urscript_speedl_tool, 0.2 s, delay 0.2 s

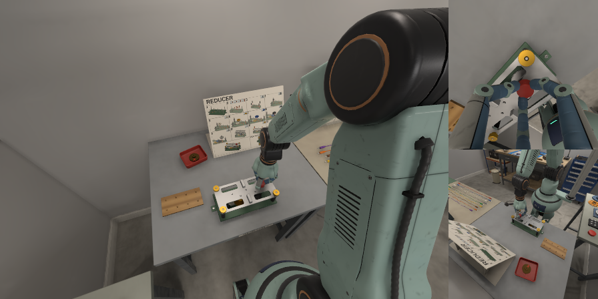R 151 622 364, 0 100 0, 53 0 -85, 22, tips 0 -15 144, 17 11 145, -18 10 145. Base. Camera 714, 0 76 65, 100 0 0

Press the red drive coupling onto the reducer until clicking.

speedl(in_tool([0.000, 0.002, -0.005, 0.00, 0.00, 0.00]), a=5)
rq_move(200)
set_thumb([0.000, 0.000, 0.000])
set_index([0.000, 0.000, 0.000])
set_middle([0.000, 0.000, 0.000])
set_base([0.000, 0.000, 0.00])
